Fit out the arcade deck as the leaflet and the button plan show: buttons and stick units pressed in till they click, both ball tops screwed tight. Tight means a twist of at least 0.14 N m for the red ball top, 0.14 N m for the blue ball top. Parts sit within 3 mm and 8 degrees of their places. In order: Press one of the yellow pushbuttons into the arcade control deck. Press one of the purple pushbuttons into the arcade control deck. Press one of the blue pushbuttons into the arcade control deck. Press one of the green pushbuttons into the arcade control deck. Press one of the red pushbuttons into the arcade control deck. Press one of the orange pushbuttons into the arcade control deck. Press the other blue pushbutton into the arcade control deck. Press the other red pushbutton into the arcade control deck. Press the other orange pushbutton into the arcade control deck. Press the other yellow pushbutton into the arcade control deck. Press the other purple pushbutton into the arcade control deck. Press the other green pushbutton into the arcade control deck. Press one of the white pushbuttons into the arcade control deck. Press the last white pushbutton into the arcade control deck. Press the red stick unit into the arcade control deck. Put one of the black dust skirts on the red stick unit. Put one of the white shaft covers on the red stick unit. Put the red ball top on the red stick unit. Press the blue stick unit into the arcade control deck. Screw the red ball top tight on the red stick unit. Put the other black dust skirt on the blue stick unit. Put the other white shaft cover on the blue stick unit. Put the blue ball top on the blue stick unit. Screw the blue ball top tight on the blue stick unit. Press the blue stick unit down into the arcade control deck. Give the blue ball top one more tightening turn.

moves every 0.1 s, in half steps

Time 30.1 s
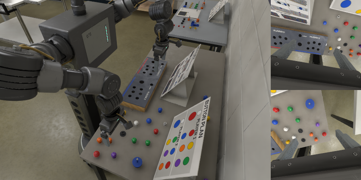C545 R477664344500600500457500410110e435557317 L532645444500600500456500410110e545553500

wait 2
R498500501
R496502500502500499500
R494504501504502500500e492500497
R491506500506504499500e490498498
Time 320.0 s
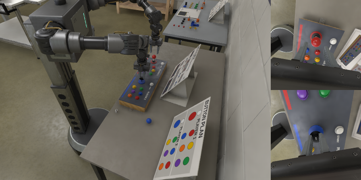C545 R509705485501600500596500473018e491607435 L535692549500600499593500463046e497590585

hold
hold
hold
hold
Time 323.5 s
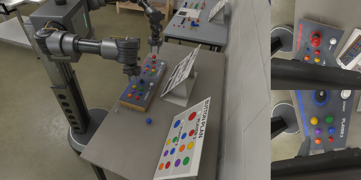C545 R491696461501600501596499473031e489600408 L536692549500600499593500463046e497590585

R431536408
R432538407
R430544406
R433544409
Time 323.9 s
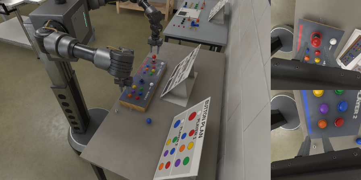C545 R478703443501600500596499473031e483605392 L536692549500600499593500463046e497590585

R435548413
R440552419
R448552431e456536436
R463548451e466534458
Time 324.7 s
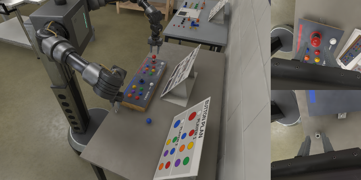C545 R465717426500600500596500473031e471617373 L536692549500600499593500463046e497590585

hold
R503514492
R504528485
R502536486
R500534491
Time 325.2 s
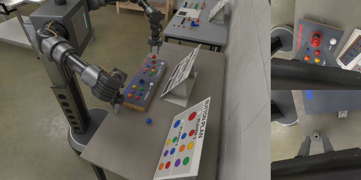C545 R466722424500600500596500473031e469620372 L536692549500600499593500463046e497590585

R499528498
R498520501
R499512503
hold
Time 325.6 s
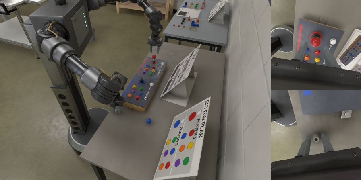C545 R466726424500600500596500473031e468623372 L536692549500600499593500463046e497590585

hold
hold
R500500500500500500468
hold
hold
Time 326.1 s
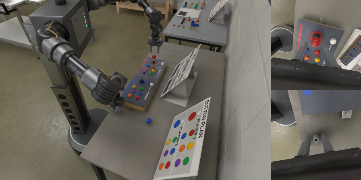C545 R466726424500600500596500473029e468623372 L536692549500600499593500463046e497590585

hold
hold
hold
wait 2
R500480500
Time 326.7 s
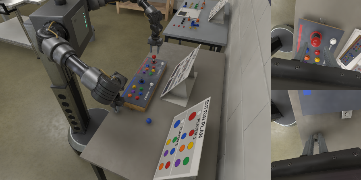C545 R466726424500600500596500473014e468623372 L536692549500600499593500463046e497590585

R501456502
R505422506
R511400515e528418514
R523390531e538410531
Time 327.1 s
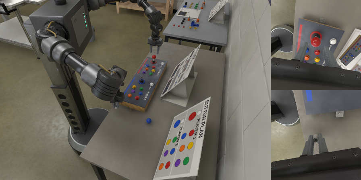C545 R466714425501600501596499473014e471614372 L536692549500600499593500463046e497590585

R532394547e545408546
R545408566
R555424579
R562448590
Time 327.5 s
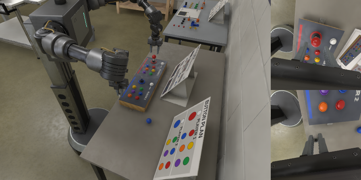C545 R474696436501600500596500473014e479599383 L536692549500600499593500463046e497590585

R568466599
R572482603
R572494603500500500500
R572504603e530500603
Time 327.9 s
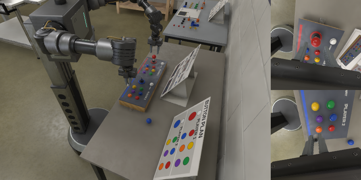C545 R488691455500600500596500473014e487595401 L536692549500600499593500463046e497590585

R569512601
R567518597
R563520592
R558520581
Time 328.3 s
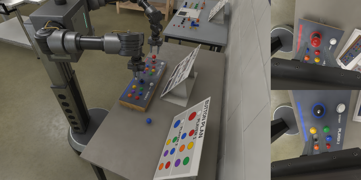C545 R501694474499600500596501473014e491598421 L536692549500600499593500463046e497590585

R547518567
R535516548
R524512533
R514506516
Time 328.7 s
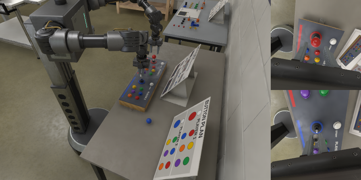C545 R508697485500600500596500473014e491601433 L536692549500600499593500463046e497590585

hold
hold
hold
hold
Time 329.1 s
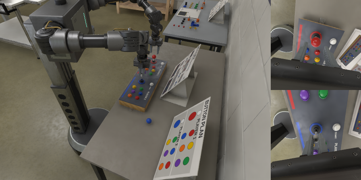C545 R509697485500600500596500473014e491601433 L536692549500600499593500463046e497590585

hold
R500502500
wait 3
R500500500
R501502502
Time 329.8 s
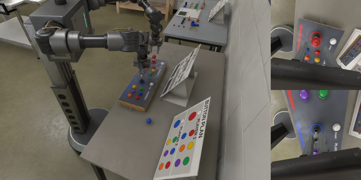C545 R509698485500600500596500473014e491602434 L536692549500600499593500463046e497590585

hold
hold
hold
R500510500
R500520500
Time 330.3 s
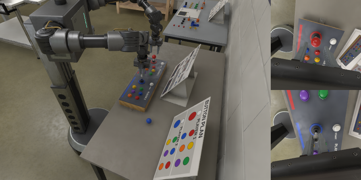C545 R509698486500600500596500473014e491602434 L536692549500600499593500463046e497590585

R500528500
R500526500
R500520500
R500514500e499506503
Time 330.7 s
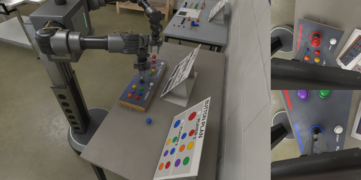C545 R509703486500600500596500473014e491606435 L536692549500600499593500463046e497590585

Re501496506
hold
hold
hold
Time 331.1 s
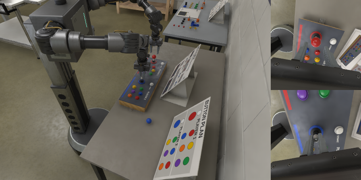C545 R509704486500600500596500473014e491605435 L536692549500600499593500463046e497590585

hold
R500514500
R500524500
R498526501
R500514500
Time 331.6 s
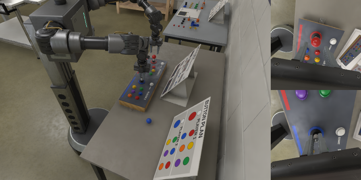C545 R509708486500600500596500473014e491608436 L536692549500600499593500463046e497590585

R500506500
hold
hold
R500500500500500500515
R500500500500500500514
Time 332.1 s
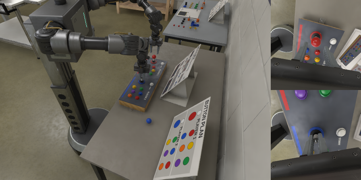C545 R509708486500600500596500473014e491608436 L536692549500600499593500463046e497590585

hold
hold
hold
hold
R498490501500494500500
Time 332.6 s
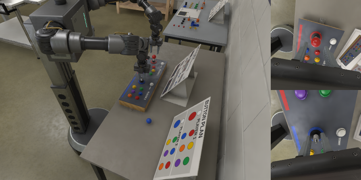C545 R509708486500600500596500473028e491608436 L536692549500600499593500463046e497590585

R500472500500480500500
R500454491500468500524
R502444475500462500500
R505452447500462500500
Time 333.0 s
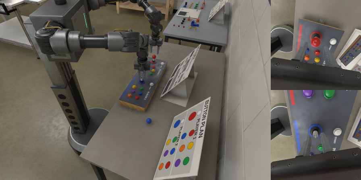C545 R509701484500600500600500490029e491602434 L536692549500600499593500463046e497590585

R510470414500462500500
R514492389501462502500e496472408
R514506380501462502500e492478407
R515512377500460500500
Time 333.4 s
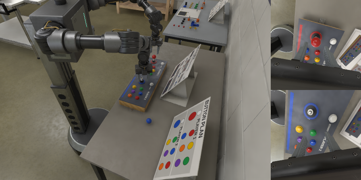C545 R511698466500600500599500515052e491596418 L536692549500600499593500463046e497590585

R514516380500462500500
R515516382500462500500
R514520380500462500500
R515522382500462500500e475510419
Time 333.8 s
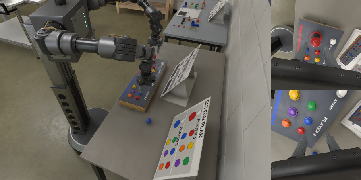C545 R514701443500600500592500540052e487595401 L536692549500600499593500463046e497590585

R513524382500462500500e471520421
R513528382500462500500e469528422
R513530382499462498500e468528429
R513536387499462498500e470538437
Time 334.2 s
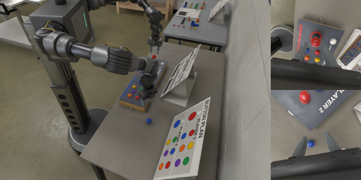C545 R517707420500600501579500562052e481600386 L536693549500600499593500463046e497590585

R513538398499462498500e472532451
R508544420498466501500e481536471
R507538447500472500500e488532483
R504528474500482500500e491532491
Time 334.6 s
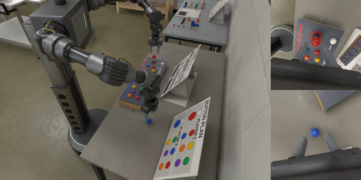C545 R519714404500600500563500578052e477606380 L536692549500600499593500463046e497590585

Re496518495
hold
R498500501
hold
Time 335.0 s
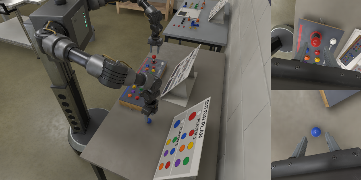C545 R519716403500600500560500580052e477608379 L536692549500600499593500463046e497590585

hold
hold
R499518503
R498534505
R498544505
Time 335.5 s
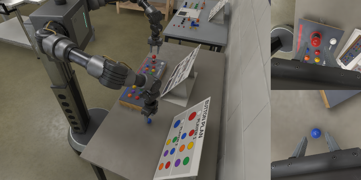C545 R519719403500600500560500580052e477611380 L536692549500600499593500463046e497590585

R501538502
R500530500
R500522500
hold
